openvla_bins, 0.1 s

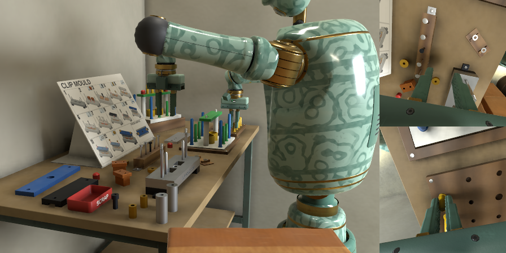R 191 -6 1672, 0 98 21, -95 -6 29, 11. L -76 -47 1245, -1 98 21, 95 8 -30, 34. Base. Camera 1198, 1 -98 -20

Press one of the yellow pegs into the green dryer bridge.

128 121 127 128 128 128 0 128 128 128 128 128 128 79 128 128 128
